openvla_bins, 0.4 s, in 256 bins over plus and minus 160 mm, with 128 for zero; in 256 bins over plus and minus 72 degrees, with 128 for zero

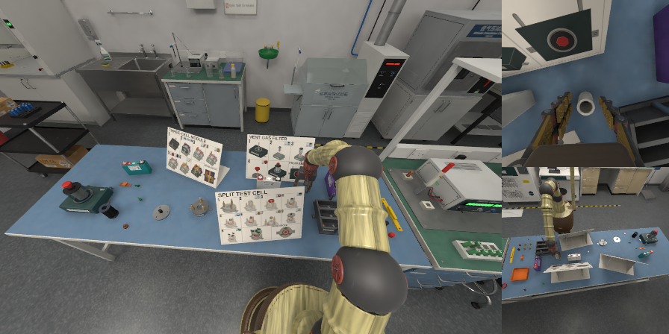R 310 137 1032, 1 66 75, 96 20 -19, 58. Base. Camera 918, 0 -66 -75

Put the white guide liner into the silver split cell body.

128 128 128 129 128 128 46 128 128 128
